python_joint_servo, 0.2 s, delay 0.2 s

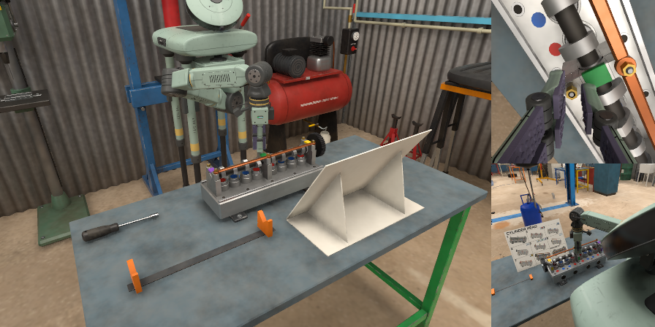R joints 69 115 -77 98 -64 98 152, 689 -120 177, 0 -1 -100, 88 -48 1, 15. Torso joints 601. Base. Camera 1553 -669 652, -77 44 -47, 51 86 -3
arm.servo_j([1.200, 2.003, -1.352, 1.706, -1.115, 1.710, 2.656])
arm.gripper.move(0.015)
torso.move(0.601)
base.move(0.000, 0.000, 0.000)

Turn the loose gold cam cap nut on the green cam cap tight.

arm.servo_j([1.194, 1.972, -1.333, 1.709, -1.137, 1.733, 2.450])
